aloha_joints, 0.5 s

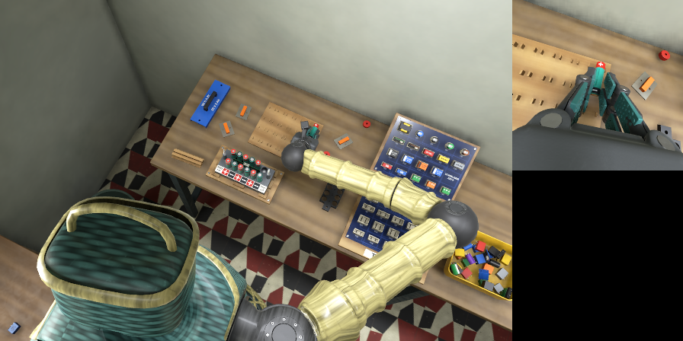R joints 74 40 69 111 17 70 104, 755 -134 839, 71 -8 -70, -11 -99 0, 17. Torso joints 786. Base. Camera 64 -168 2269, 33 11 -94, 34 -94 1
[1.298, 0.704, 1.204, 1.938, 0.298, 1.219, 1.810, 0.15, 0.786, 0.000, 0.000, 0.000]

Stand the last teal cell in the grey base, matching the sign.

[1.341, 0.698, 1.235, 1.938, 0.480, 1.242, 1.768, 0.00, 0.786, 0.000, 0.000, 0.000]
